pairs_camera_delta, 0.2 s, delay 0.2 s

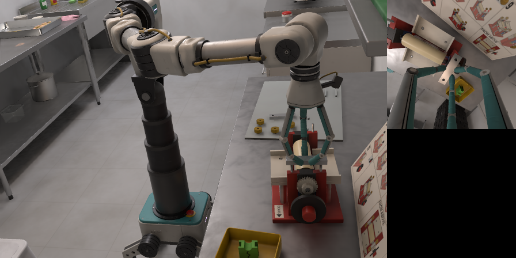R 258 69 975, 13 88 46, -15 48 -87, 21, tips 0 -22 199, 12 8 198, -11 8 198. Base. Camera 727, -13 -88 -46

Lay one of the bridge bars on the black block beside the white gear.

position x=+1 y=+4 z=+2 rotation rx=+0.0 ry=+0.1 rz=+0.0 grip=-15 thumb thumb_x=+0 thumb_y=+8 thumb_z=-2 index index_x=-1 index_y=-5 index_z=-1 middle middle_x=+2 middle_y=-6 middle_z=-1 | base forward=+0 left=+0 turn_left=+0.0
